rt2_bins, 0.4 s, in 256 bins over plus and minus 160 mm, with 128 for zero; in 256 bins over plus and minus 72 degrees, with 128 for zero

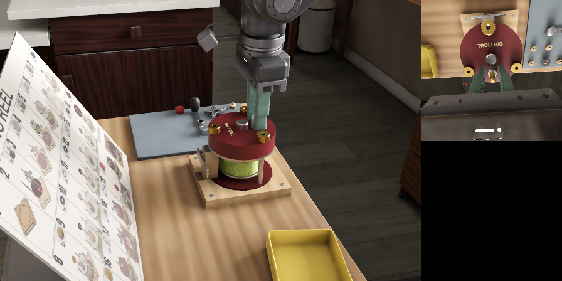R 547 112 125, 0 0 -100, 46 -89 0, 26. Camera 480 811 515, 17 -83 -53, -98 -21 1

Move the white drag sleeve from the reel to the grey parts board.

0 128 127 128 128 128 128 195
